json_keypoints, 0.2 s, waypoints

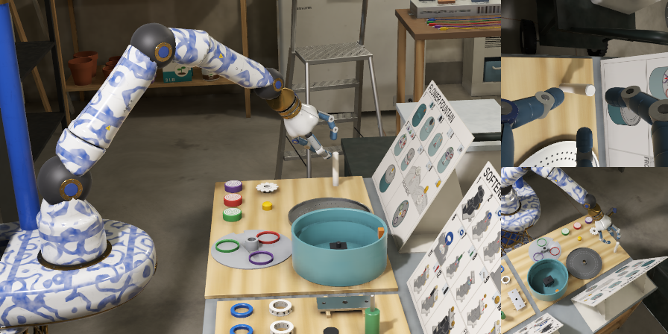R 654 318 127, 56 30 -77, 75 -58 32, 47, tips 0 -32 147, 28 16 146, -27 16 146. Base. Camera 375 -1635 879, 4 93 -38, 100 -7 -5
{"arm": {"points": [586.9, 282.0, 219.4, 628.5, 337.7, 116.0, 679.3, 298.9, 137.5], "thumb": [0.0, -31.8, 146.8], "index": [27.8, 16.1, 146.4], "middle": [-27.1, 15.6, 146.2]}, "base": [0.0, 0.0, 0.000]}

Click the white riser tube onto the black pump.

{"arm": {"points": [589.1, 282.8, 218.1, 631.9, 337.6, 115.1, 680.4, 300.6, 135.7], "thumb": [0.0, -28.8, 146.8], "index": [25.8, 15.1, 146.4], "middle": [-25.1, 14.6, 146.2]}}
